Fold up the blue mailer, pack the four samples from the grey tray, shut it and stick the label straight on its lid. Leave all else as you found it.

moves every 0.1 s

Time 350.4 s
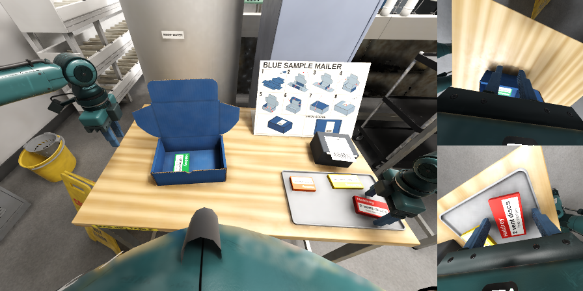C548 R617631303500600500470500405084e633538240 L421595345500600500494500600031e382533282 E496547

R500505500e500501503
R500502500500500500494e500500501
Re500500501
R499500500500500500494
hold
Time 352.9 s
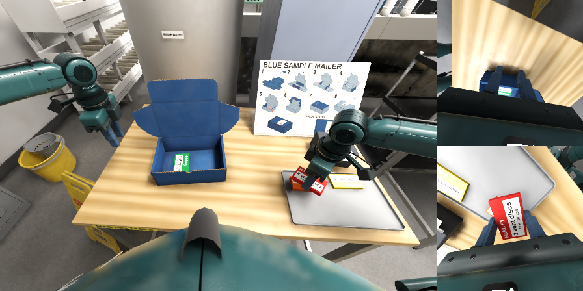C548 R566616320500600500431500428053e625544272 L421595345500600500494500600031e382533282 E496547

R450491516500514500500
R450490516500513500500e470500542
R450490516500513501500
R450491516500513501500
R450491515500513501500
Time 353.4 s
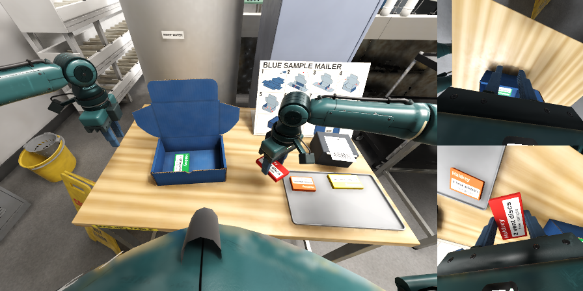C548 R538611329500600500415500447053e607545295 L421595345500600500493500600031e382533282 E496547

R450491516500513500500
R450493516500513500500
R450496516500513501500
R450498516501513501500e453501521
R450499516501513500500e451499518
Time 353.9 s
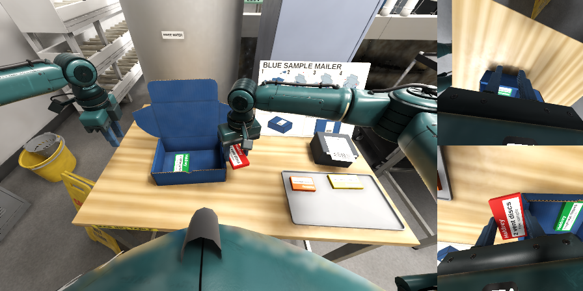C548 R511608338500600500404500471053e583547310 L421595345500600500494500600031e382533282 E496547

R449500516500513500500e450499514
R450501516500513501500
R452502516501513501500
R463515512501510500500
R477530508501506500500
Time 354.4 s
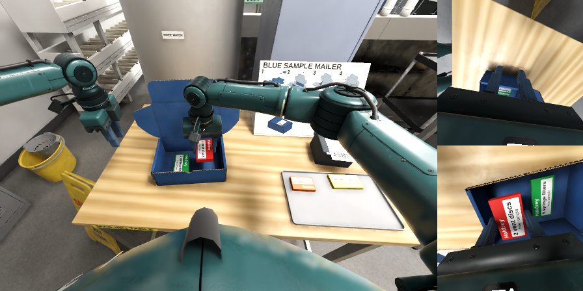C548 R488611346500600499400500491053e556549315 L421595345500600500493500600031e382533282 E496547

R490540504
R498543502
R501537501500500500500
R501528500
R501518500
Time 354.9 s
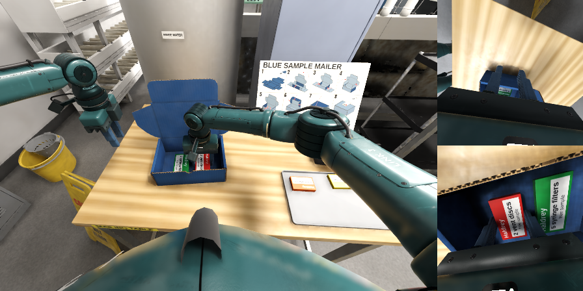C548 R485631347500600500400500494053e550559313 L421595345500600500494500600031e382533282 E496547

R501510500
hold
hold
R500502500500500501518
R500501500e502497501
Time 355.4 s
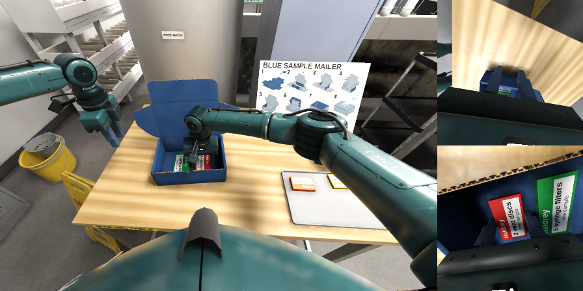C548 R485633347500600500400500493059e549560312 L421595345500600500493500600031e382533282 E496547

R501499500
R501493500
R500486500
R500476500
R500464500
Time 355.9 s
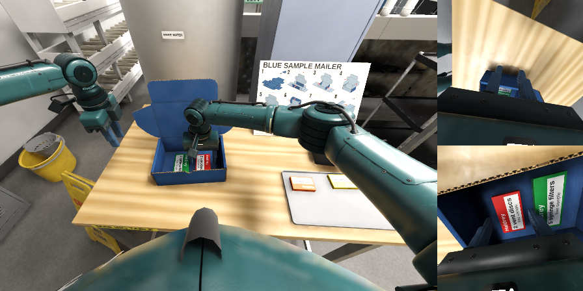C548 R485624347500600500400500494071e551557313 L421595345500600500493500600031e382533282 E496547

R501457499500499500500
R510459498500495499500
R521468495500490499500e524481503
R530483493500486500500e535487500
R536495491499483500500e538496497
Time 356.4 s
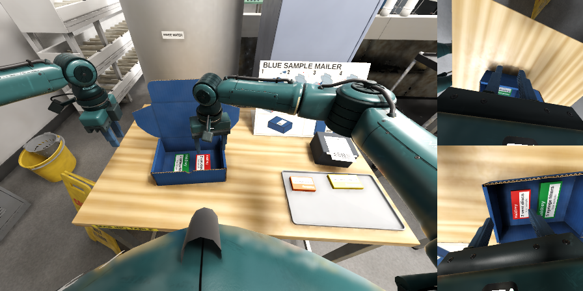C548 R496608344500600501403500477071e562547315 L421595345500600500493500600031e382533282 E496547

R539500491499482500500e540499494
R539501491500482500500e537497493
R538501491500482500500
R538500491500482499500
R539501491500482499500
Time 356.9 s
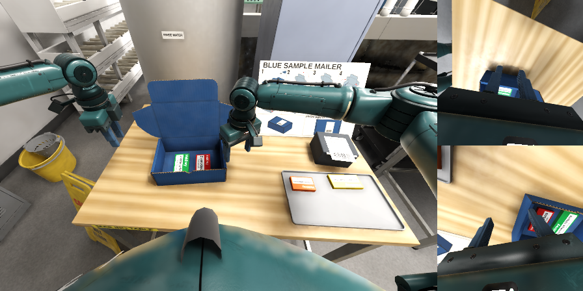C548 R517608339500600501417500445071e584546310 L421595345500600500493500600031e382533282 E496547

R539502491500481500500
R538503491499481500500
R538504491499482499500
R539505490500482499500
R539505490500482500500e531496477
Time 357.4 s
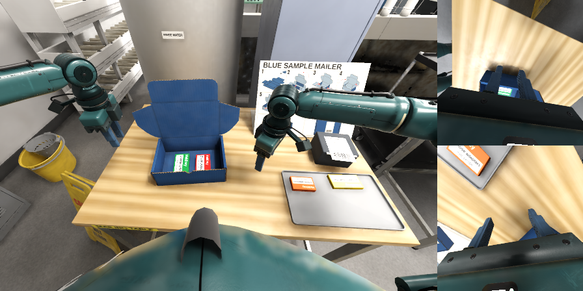C548 R538610333500600500441500419071e602546299 L421595345500600500493500600031e382533282 E496547

R539505491500482500500e529495476
R538505491500482499500e526496476
R538505491500482499500
R539505491500482500500
R539506490500481500500
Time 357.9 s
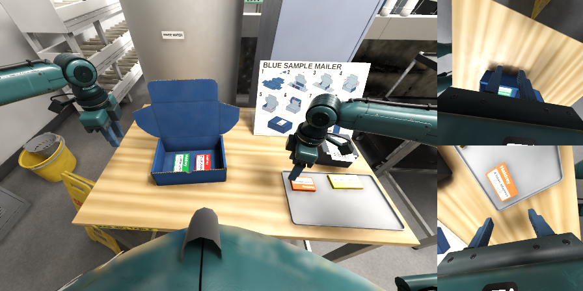C548 R559613328500600500472500404071e617544285 L421595345500600500493500600031e382533282 E496547

R537506491500482499500
R530504493500486499500
R521502495499490500500
R511501498499495500500
hold
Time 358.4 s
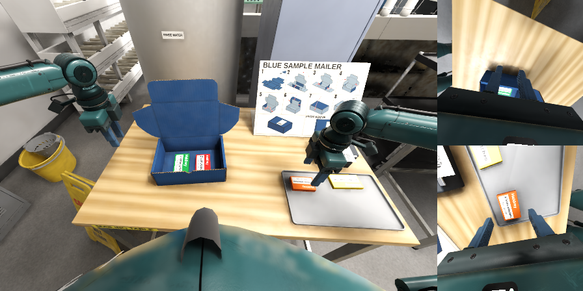C548 R571615325500600500492500400071e624543274 L421595345500600500493500600031e382533282 E496547

hold
hold
R500507500
R500515499500499500500
R499524499
R499529500
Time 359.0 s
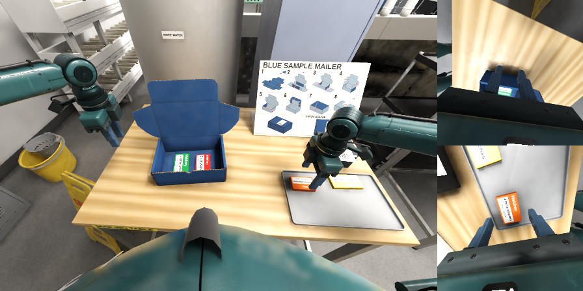C548 R571621325500600500493500400071e623545275 L421595345500600500493500600031e382533282 E496547

R500528500
R500522499
R500515500e498502503
R500509500501500500494
R500504500
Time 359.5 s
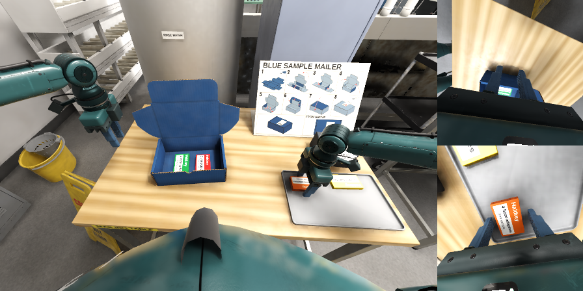C548 R571632325500600500493500400065e622548277 L421595345500600500493500600031e382533282 E496547

R500503500500500500494
hold
R500500500500500500494
hold
R500500500500500500494
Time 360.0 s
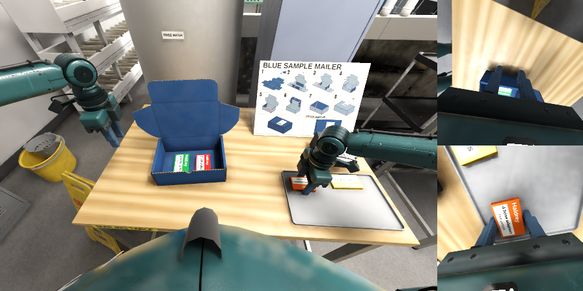C548 R571632325500600500493500400053e622549277 L421595345500600500493500600031e382533282 E496547

hold
R500500500500500500494
hold
R500500500500500500494
R500499500
R500495500
R498489500
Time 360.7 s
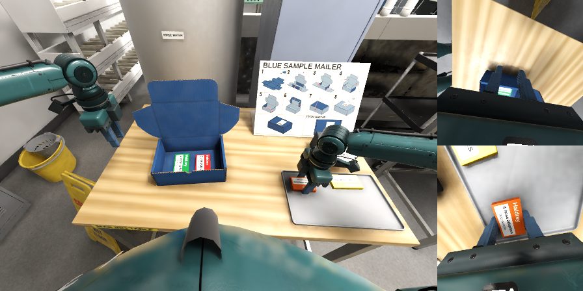C548 R571631325500600500493500400048e622548277 L421595345500600500493500600031e382533282 E496547

R489481502500504500500
R477476504500509500500
R465477507500514500500
R456480509500517500500
R453483508499518500500e474497533
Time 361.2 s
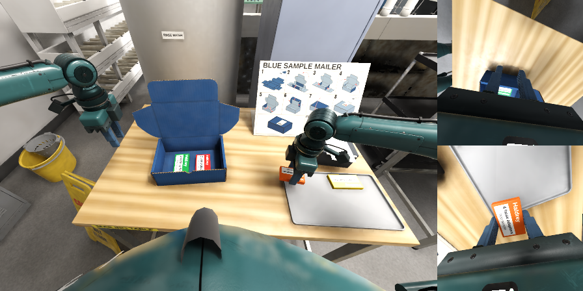C548 R559621327500600501477501403048e616548286 L421595345500600500493500600031e382533282 E496547

R453483508499518500500
R453482509500518501500
R453483509500518501500
R454485508500518500500
R454487508500518500500
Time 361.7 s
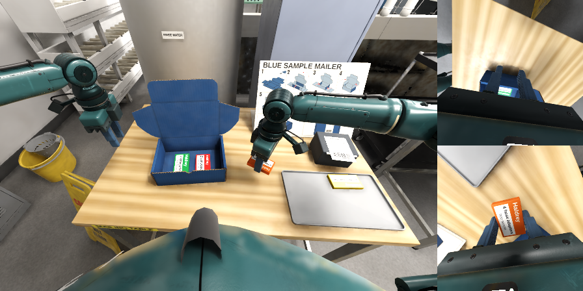C548 R531611333500600500442500418048e599546302 L421595345500600500493500600031e382533282 E496547

R453491509500518501500
R453495509500518501500e459499520
R454498508500518500500
R454499508501518500500
R453500508501518500500
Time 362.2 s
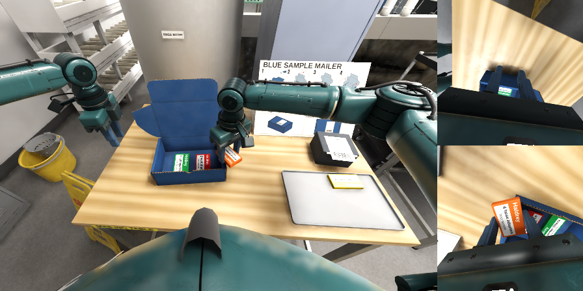C548 R505608338500600500418500443048e576547313 L421595345500600500493500600031e382533282 E496547

R454500509500518501500
R454500509500518501500
R454500509500518500500
R453500508501518500500e450498499
R454502508501517501500e449498496
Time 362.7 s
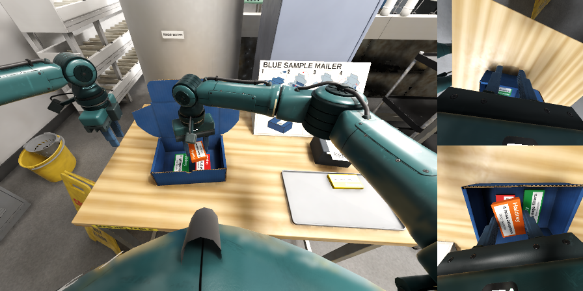C548 R480608342501600499403500475048e549548315 L421595345500600500493500600031e382533282 E496547

R459509508501515501500
R467519507500513501500
R481531505501508500500
R494539502
R501536501
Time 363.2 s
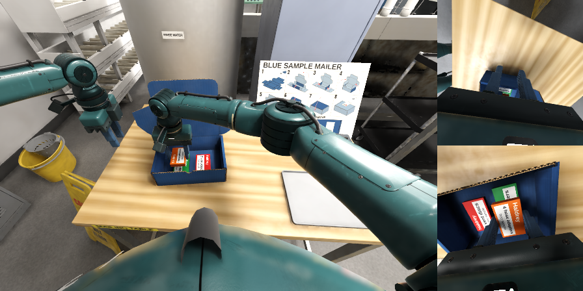C548 R465621345500600500400500494048e530555310 L421595345500600500493500600031e382533282 E496547

R502528501
R500517500
R500508500
R500503500
hold
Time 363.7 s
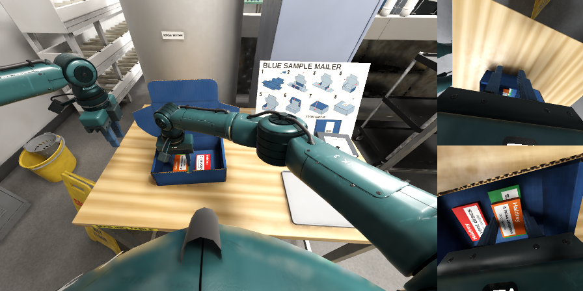C548 R465628346500600500400500493048e528559308 L421595345500600500494500600031e382533282 E496547

hold
R500503500499500500518
R500501500
R500498500500500501500
R500494500
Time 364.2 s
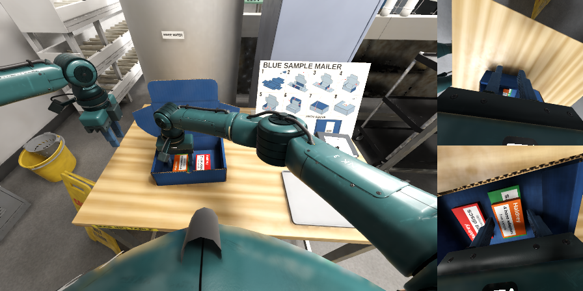C548 R465628345500600500400500494066e529559308 L421595345500600500493500600031e382533282 E496547

R500486501
R500477500e505485506
R501465500
R504458500500500500503
R519466498
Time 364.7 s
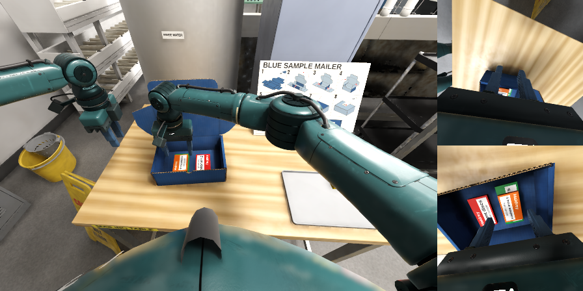C548 R467612345500600500400500493069e533551311 L421595345500600500493500600031e382533282 E496547

R537480496500501500505
R548492495e553495510
R552498494499501500503e556498505
R552500493499501499500e555499500
R553501493499501499504e551499497
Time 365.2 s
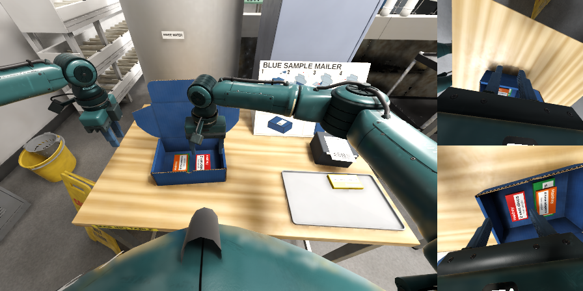C548 R493608342500600500400500495080e560548315 L421595345500600500493500600031e382533282 E496547

R553501494e551498493
R553502494500501500503
R553502493
R553502493499501499504
R554502494499501499500
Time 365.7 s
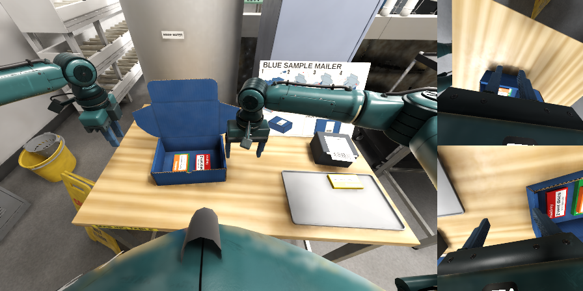C548 R522608338500600500400500497087e588548308 L421595345500600500493500600031e382533282 E496547

R554503494499501500504
R553504493500501500500e542495473
R553504493500501499503
R553504494
R553504494499501500504
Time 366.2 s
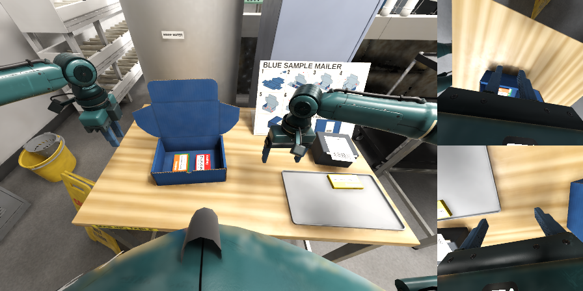C548 R552610334500600500400500499098e610546292 L421595345500600500493500600031e382533282 E496547

R553504494500502500500
R553504493500501499503
R553504493500501499500
R553504494500501500504
R553504494500501500500
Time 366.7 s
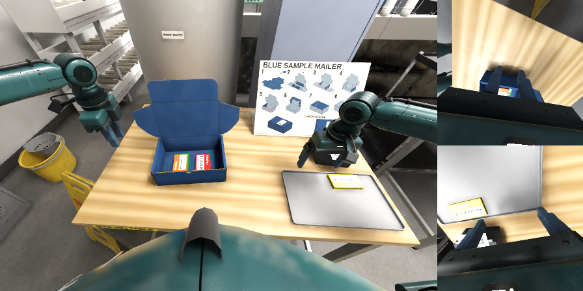C548 R581612330500600500400499501105e624544273 L421595345500600500493500600031e382533282 E496547

R553504493500501499504
R553504493500501499500
R551504494500501500500
R542503495500501500500
R529502496
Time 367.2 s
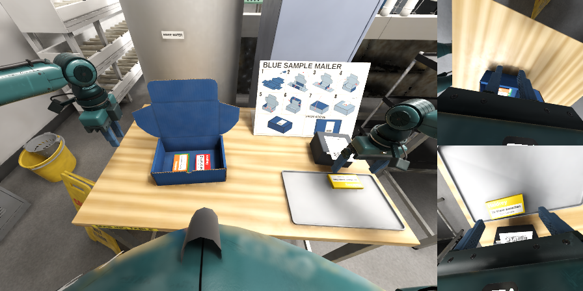C548 R606614327500600500400500502109e630542258 L421595345500600500493500600031e382533282 E496547

R515501498
hold
hold
hold
R499507501
R499514502
